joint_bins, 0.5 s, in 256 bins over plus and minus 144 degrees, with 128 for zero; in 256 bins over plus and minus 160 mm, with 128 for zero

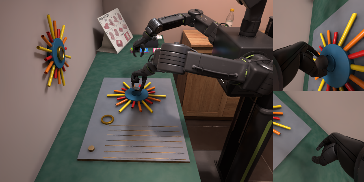R joints 120 81 -120 118 69 -58 42, 494 -353 138, 0 0 -100, 100 1 0, 12, tips 12 22 104, 13 57 105, 6 37 62, -8 34 56, -18 33 50. L joints 104 5 -115 103 50 -62 64, 500 -85 74, 28 28 -92, -71 71 0, 29, tips 12 -10 105, 13 -65 105, 5 -37 53, -9 -36 48, -19 -35 44. Torso joints 646. Base. Camera 480 808 635, 2 -84 -55, -100 -2 0

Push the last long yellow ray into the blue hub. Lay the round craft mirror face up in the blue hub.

128 128 128 128 128 128 128 37 128 128 128 128 128 128 128 128 128 128 128 128 128 128 128 128 128 128 128 128 128 128 45 129 128 128 128 128 128 128 128 128 128 128 128 128 128 128 128 128 128 128
